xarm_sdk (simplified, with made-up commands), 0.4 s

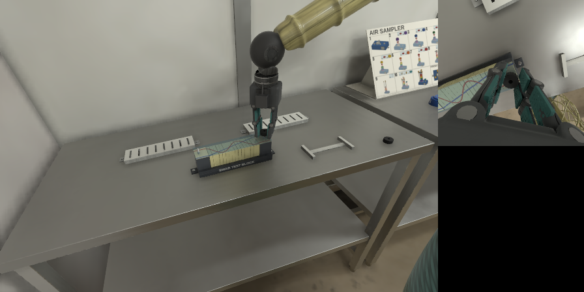R 632 93 97, 0 0 -100, -63 -77 0, 25. Base. Camera 95 359 457, 80 -17 -57, -27 -96 -10
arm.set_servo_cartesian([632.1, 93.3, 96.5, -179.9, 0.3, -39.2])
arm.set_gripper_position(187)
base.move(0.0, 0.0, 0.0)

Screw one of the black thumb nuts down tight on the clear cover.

arm.set_servo_cartesian([629.9, 92.0, 94.3, -180.4, 0.2, -89.8])
arm.set_gripper_position(1)
base.move(-0.2, 0.0, 0.0)
